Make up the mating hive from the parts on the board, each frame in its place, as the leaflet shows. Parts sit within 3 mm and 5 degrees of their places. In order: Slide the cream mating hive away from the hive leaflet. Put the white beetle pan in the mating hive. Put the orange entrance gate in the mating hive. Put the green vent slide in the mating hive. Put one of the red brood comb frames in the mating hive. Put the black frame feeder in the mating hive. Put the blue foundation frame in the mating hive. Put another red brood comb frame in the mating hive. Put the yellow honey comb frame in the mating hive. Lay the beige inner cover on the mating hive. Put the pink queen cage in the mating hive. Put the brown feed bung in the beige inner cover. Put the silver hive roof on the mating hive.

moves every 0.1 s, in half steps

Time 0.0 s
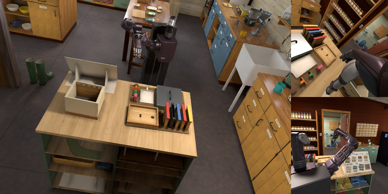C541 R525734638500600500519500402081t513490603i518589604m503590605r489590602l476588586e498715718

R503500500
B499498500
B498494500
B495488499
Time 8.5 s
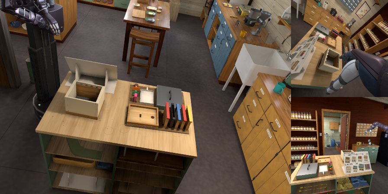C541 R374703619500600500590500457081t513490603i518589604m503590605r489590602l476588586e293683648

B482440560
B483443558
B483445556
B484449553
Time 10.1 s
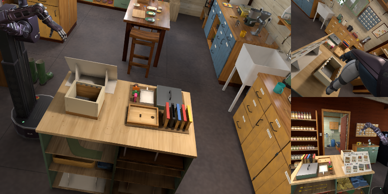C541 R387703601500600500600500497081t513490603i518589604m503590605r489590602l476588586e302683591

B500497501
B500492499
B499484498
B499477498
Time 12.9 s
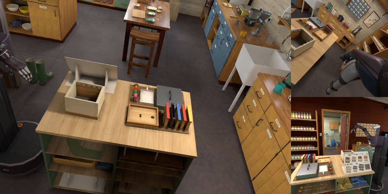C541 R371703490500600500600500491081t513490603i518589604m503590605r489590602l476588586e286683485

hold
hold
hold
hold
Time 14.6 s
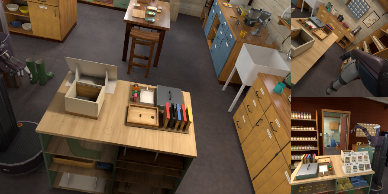C541 R371703489500600500599500490081t513489603i520589604m505590605r491533558l483532551e286683485

R491536459510516500500r500500498l500500499
R487564434514526499500l500501499
R486594420520534500500e482586451
R493622422522538503500e491608446
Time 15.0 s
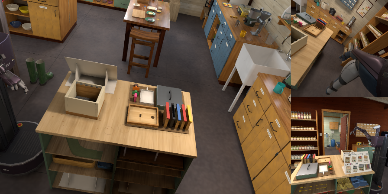C541 R369715477502600510597501474081t513489603i520589604m505590605r491533557l482533550e283694479

R503646439526538505500r500501499e503622449
R520662467525534506500e514626459
R538666501525526506500e531632468
R555658531522520506500
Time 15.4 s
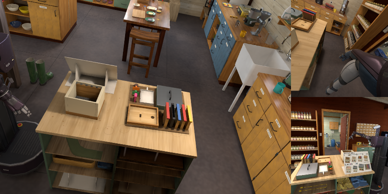C541 R374750470502595530587513453081t513489603i520589604m505590605r492534556l482533550e286719470

R564636556516512505500e561616491
R564612572512508503500e562598502
R559580576507502499500e559570507
R544554562504500499500e545546508
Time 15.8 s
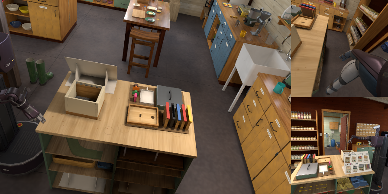C541 R385770483502593537585519450081t513489603i520589604m505590605r492534556l482533550e298740470

R526528540
R510512520502500499500
hold
hold
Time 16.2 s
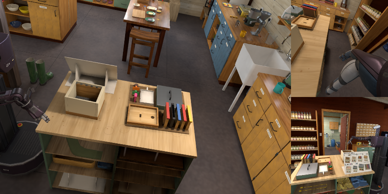C541 R388774488502592539585519451081t513489603i520589604m505590605r492534556l482533550e302744471

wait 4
R500498503
hold
hold
hold
R503502510
R516512528502500499500
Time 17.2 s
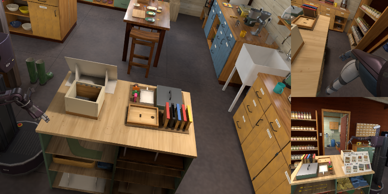C541 R388773488502592539585518451081t513489603i520589604m505590605r492534556l482533550e302744471

R534528557503498498500e537526512
R554538592505496496500e559536520
R569538628502492493500e580542531
R579532664500488487500e601544545
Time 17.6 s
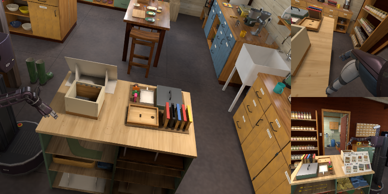C541 R396779501503591541586518453081t513489603i520589604m505590605r492534556l482533550e313751475

R581516698498482481500e616536562
R574496722498478474500e623518574
R557476732497476470500e621502583
R533462725497474467500e612484588
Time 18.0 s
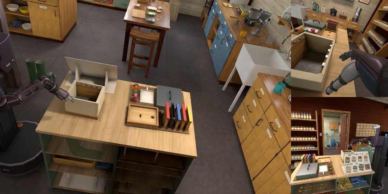C541 R412781547512591540594503466081t513489603i520589604m505590605r492534556l482533550e338755490

R511456709496472465500e598472586
R495458676495474468500e576466575
R484466639496478472500e556470563
R483476592498484481500e536478546
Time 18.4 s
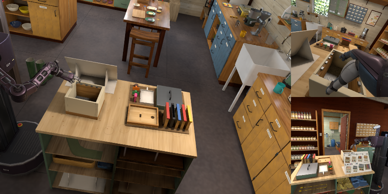C541 R413773584524588541597481484081t513489603i520589604m505590605r492534556l482533550e354749507

R488486550500490490500e517488522
hold
hold
R498500501
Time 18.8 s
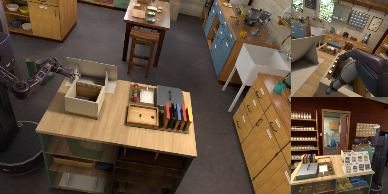C541 R412771590526587542596477488081t513489603i520589604m505590605r492534556l482533550e356747510

hold
hold
hold
R500510503498500507500t500510501i500487501m500489500
R500522503495500516500t500512501i500485501m500488500
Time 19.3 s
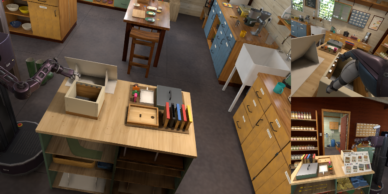C541 R412772590523588541597480488076t513494604i520581606m505584605r492534556l482533550e357747510

R501534504491500525500t500513501i500487500m500488500
R501538504489500529500t500509500i500500499m500493500e515480519
R499534506490500526500t500509500i500497500m500495499r500500499e515476519
R500524503493500521500t500504500i500496500m500496500r500500499e512476516
